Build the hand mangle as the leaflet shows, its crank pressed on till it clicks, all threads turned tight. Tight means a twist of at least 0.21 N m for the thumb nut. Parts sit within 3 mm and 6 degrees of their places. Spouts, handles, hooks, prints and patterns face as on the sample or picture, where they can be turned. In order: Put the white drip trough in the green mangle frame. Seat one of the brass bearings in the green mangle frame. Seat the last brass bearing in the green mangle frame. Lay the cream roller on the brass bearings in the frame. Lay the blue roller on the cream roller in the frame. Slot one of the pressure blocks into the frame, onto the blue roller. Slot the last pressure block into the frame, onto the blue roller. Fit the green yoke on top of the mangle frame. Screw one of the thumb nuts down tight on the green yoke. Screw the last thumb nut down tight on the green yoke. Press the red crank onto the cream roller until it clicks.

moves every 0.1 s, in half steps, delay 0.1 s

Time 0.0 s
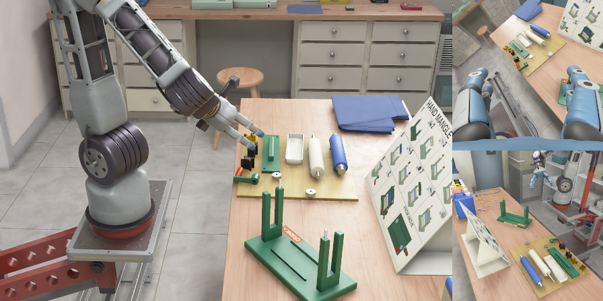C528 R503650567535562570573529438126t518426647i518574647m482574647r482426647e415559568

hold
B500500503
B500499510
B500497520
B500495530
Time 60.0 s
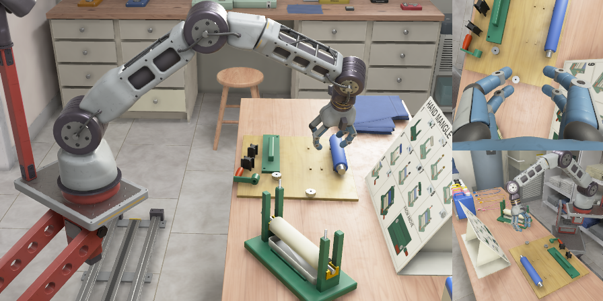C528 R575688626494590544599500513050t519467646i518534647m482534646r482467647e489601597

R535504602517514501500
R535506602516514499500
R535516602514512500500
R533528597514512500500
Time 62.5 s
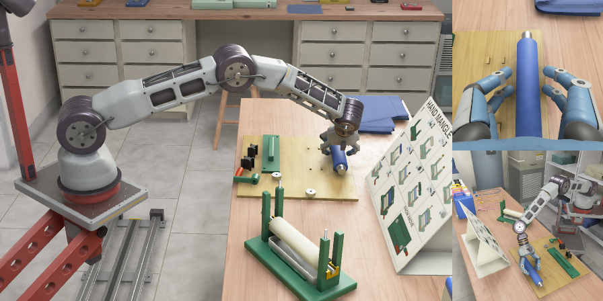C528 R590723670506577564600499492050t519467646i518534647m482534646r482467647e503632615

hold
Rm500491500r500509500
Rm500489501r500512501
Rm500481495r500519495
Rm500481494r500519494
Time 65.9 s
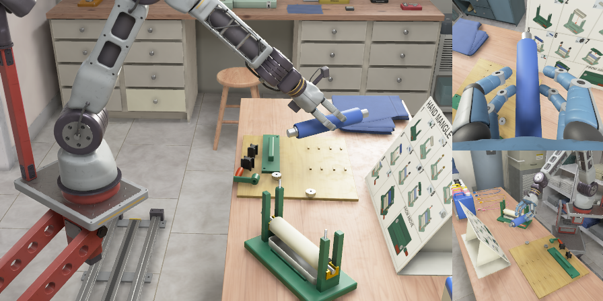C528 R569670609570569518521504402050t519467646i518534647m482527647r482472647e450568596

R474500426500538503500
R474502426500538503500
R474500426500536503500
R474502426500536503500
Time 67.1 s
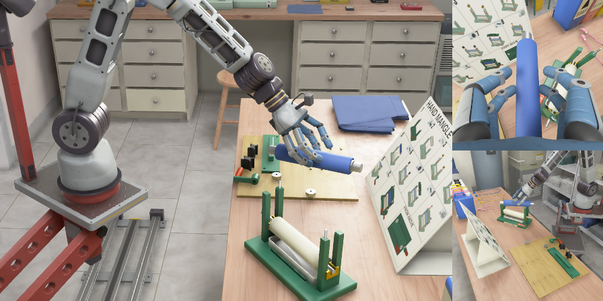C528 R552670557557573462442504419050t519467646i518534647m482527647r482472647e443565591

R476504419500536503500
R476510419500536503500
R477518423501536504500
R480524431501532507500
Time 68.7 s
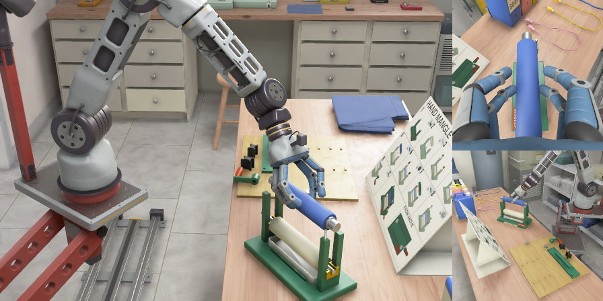C528 R543684532534575444415499448050t519467646i518534647m482527647r482472647e456572583

R499546501
R499546501
R499544501
R499534501
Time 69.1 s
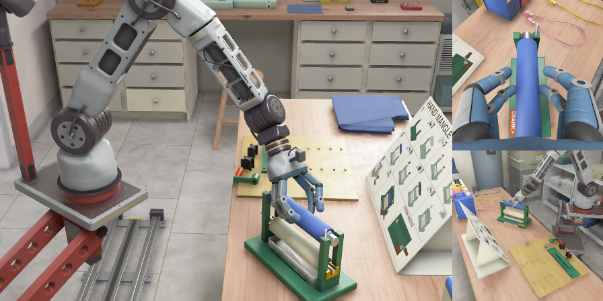C528 R543695532534575444415499448050t519467646i518534647m482527647r482472647e462576582

R500524500
R500518500
R499514501
R499506501
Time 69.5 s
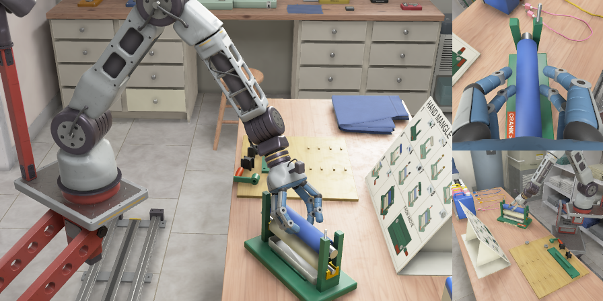C528 R543700532534575444415499448050t519467646i518534647m482527647r482472647e465578581

hold
hold
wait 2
Rm500511500r500489500
Rm500514500r500486500
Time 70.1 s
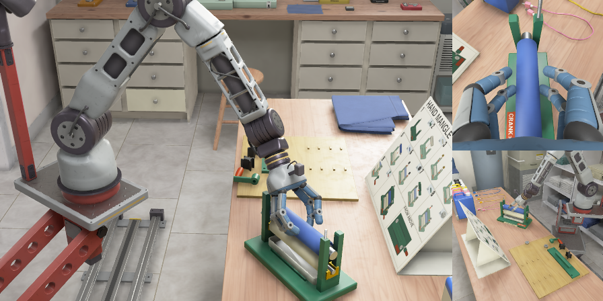C528 R543701532534575444415499448050t519467646i518534647m482528647r482472647e465578581

Rm500514500r500486500
R500504500m500507500r500493500
Rm500498500r500502500
Rm500495500r500505500
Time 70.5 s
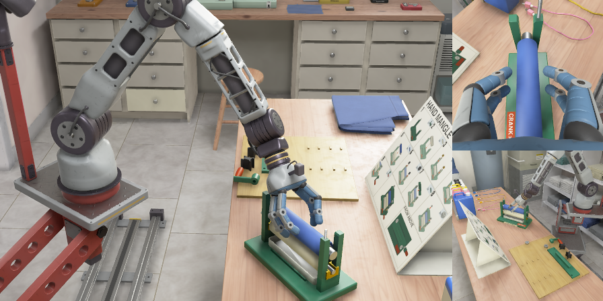C528 R543701532534575444415499448050t519467646i518534647m482540647r482460647e465578581

Rm500495500r500506500
hold
hold
hold
R499486501
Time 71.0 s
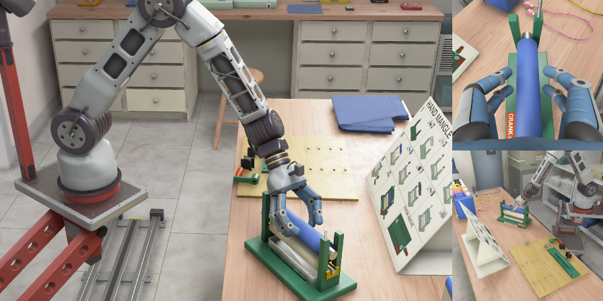C528 R543701532534575444415499448050t519467646i518534647m482535647r482465647e465578581

R497470506
R492446515500498500500
R488428525500496500500
R482418542500494500500
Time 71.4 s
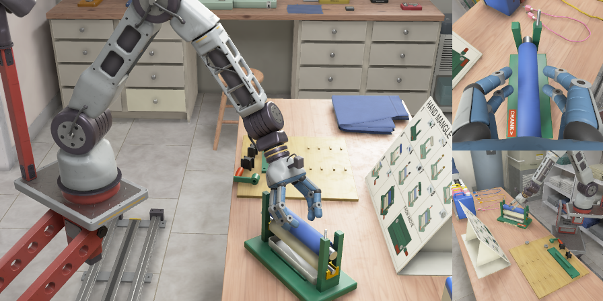C528 R542692534535575444415499447050t519467646i518534647m482535647r482465647e457573584

R480424560500492500500
R477440578500492500500
R476458588501492501500
R474472595501490501500
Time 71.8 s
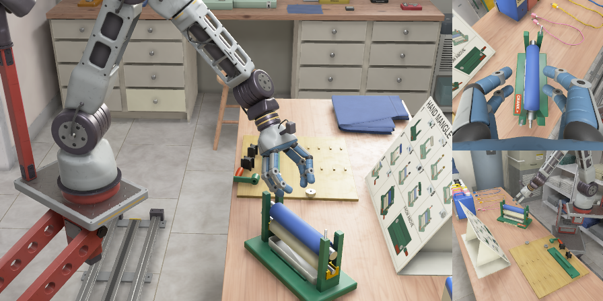C528 R538678549538575446419500442050t519467646i518534647m482535647r482466647e443565592

R474484598500490500500
R474496601500490500500
R475500602501490501500
R477502601501490501500
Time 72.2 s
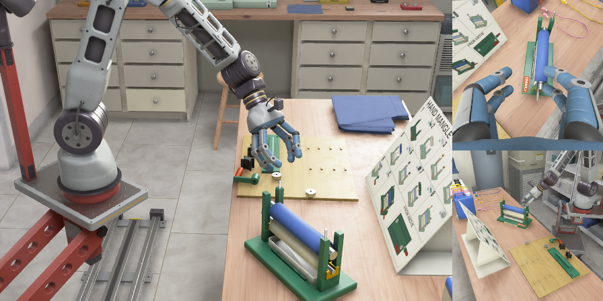C528 R532675570542575449423499436050t519467646i518534647m482535647r482466647e436562599

R477502601501488501500
R474502601501488501500
R474502601500488500500
R475502602500488500500
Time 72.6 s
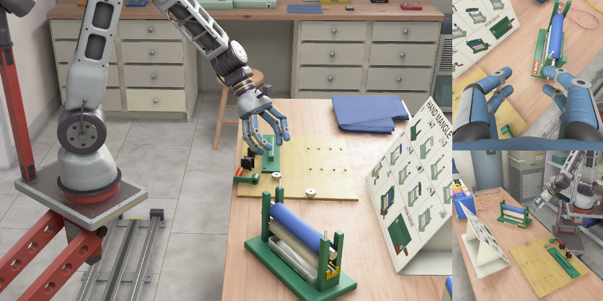C528 R527675596546575453430499429050t519467646i518534647m482535647r482466647e432562605

R477500601501488501500
R477502601501488501500
R477502601501488501500
R475504602501488501500
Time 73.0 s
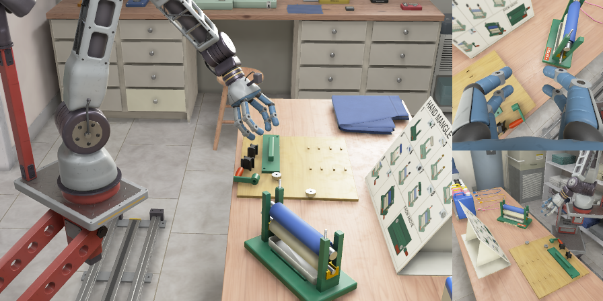C528 R522675618550576458436499423050t519467646i518534647m482535647r482466647e431562611

R475508600501490501500
R477518598500490500500
R478532594500490500500
R480552584501488501500
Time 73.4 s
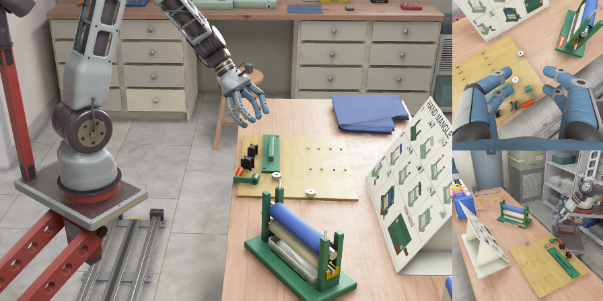C528 R517679640553576461443498418050t519467646i518534647m482535647r482466647e433564621

R483568573503490500500
R488584555503490500500
R492596538501490501500
R495596521501492501500
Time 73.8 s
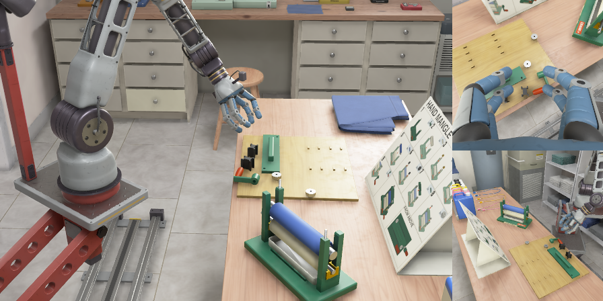C528 R515694652555576466448499414050t519467646i518534647m482535647r482466647e441572634

R498586513500494500500
R500562503500494500500
R500540500
R499518499
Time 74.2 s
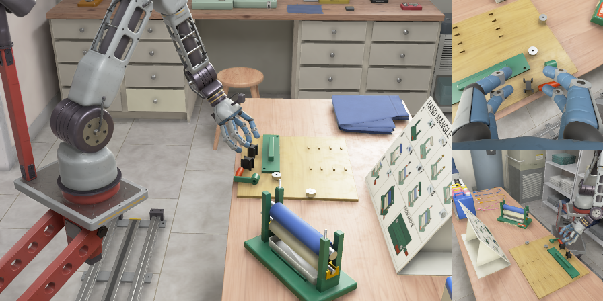C528 R515711654557576468452499412050t519467646i518534647m482535647r482466647e448579643

R500506500
hold
hold
R500500500
hold
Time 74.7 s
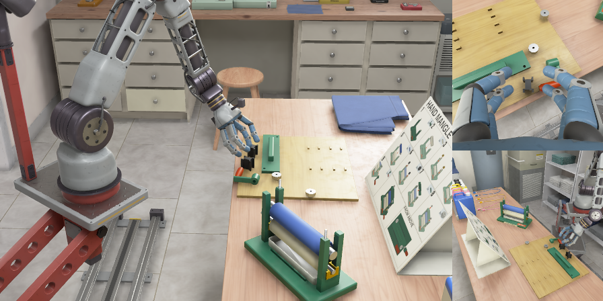C528 R515712654557576468452499412050t519467646i518534647m482535647r482466647e449579643

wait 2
R503510497t500503500i500497500m500496500r500504500
R507522496t500506500i500493500m500493500r500507500
R510534496t500509500i500490500m500490500r500510500
R512538495t500504500i500495500m500494500r500506500
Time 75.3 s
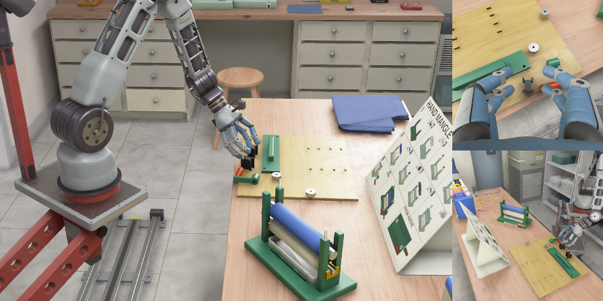C528 R516715654557576468452499412042t519471646i518530647m482531647r482470647e452582645

R510532493t500504500i500495500m500495500r500506500
R507520496t500501500i500499499m500498499r500502499
R503510500t500510498i500486496m500486496r500514496
Rt500501500i500499500m500499500r500502500
